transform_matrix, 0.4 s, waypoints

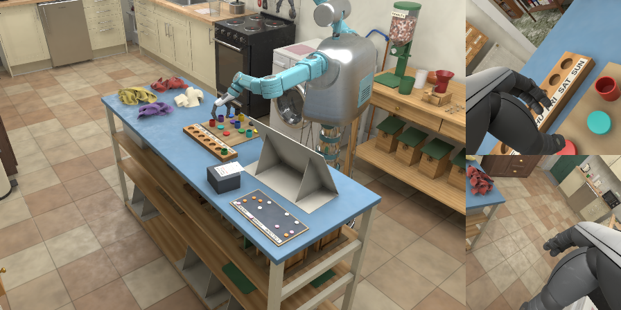R 489 -231 488, 0 0 -100, 100 0 0, 96, tips 15 -12 123, 21 106 124, 4 106 125. L 404 511 106, 0 1 -100, -53 -85 0, 42, tips 15 -18 124, 24 -76 125, 6 -75 125. Base. Camera -790 1971 1090, 51 -67 -55, -79 -61 0
right matrix: 0.000 1.000 -0.001 0.489 1.000 0.000 0.001 -0.231 0.001 -0.001 -1.000 0.488; gripper: 0.096; thumb: 0.015 -0.012 0.123; index: 0.021 0.106 0.124; middle: 0.004 0.106 0.125
left matrix: 0.846 -0.534 -0.005 0.404 -0.534 -0.846 0.005 0.511 -0.007 -0.002 -1.000 0.106; gripper: 0.042; thumb: 0.015 -0.018 0.124; index: 0.024 -0.076 0.125; middle: 0.006 -0.075 0.125
base: 0.000 0.000 0.000

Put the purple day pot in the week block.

right matrix: -0.001 1.000 -0.001 0.489 1.000 0.001 0.002 -0.231 0.002 -0.001 -1.000 0.487
left matrix: 0.727 -0.687 0.000 0.482 -0.687 -0.727 0.004 0.422 -0.003 -0.004 -1.000 0.085; gripper: 0.043; middle: 0.006 -0.076 0.125
